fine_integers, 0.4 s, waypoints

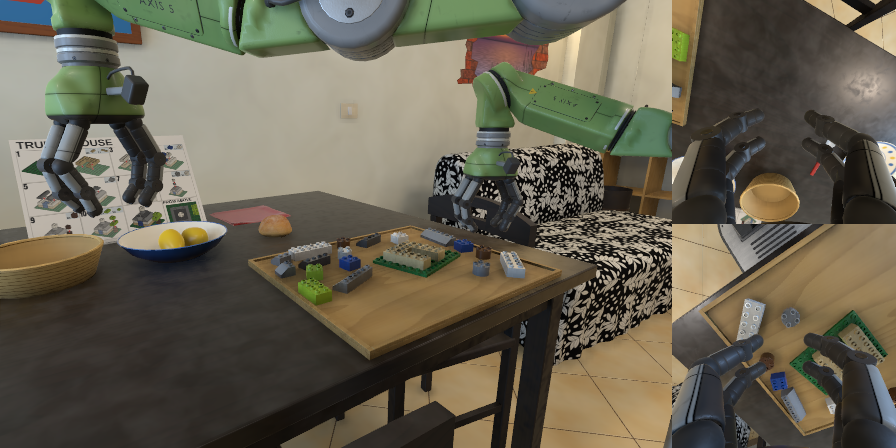R 314 -117 105, 0 1 -100, 47 88 1, 44, tips 18 -30 146, 18 30 146, -18 30 146, -18 -30 146. L 399 510 214, 0 0 -100, -39 92 0, 44, tips 18 30 147, 18 -30 146, -18 -30 146, -18 30 146. Base. Camera -137 541 303, 80 -54 -26, -56 -83 -1
31421,-11748,10470,-7668,-30462,-129,4426,1830,-3010,14620,1842,3016,14646,-1842,3007,14621,-1842,-2997,14625,39941,51040,21436,-6267,30749,-52,4433,1843,3012,14669,1842,-3021,14642,-1842,-3021,14643,-1842,3019,14643,0,0,0

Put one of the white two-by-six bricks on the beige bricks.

27992,-16283,8703,-12442,-28897,77,4474,1826,-3031,14625,1842,3049,14651,-1842,3041,14612,-1842,-3028,14631,39927,51038,21451,-6267,30744,-36,4510,1843,3011,14674,1842,-3028,14694,-1842,-3028,14694,-1842,3026,14694,1,11,2
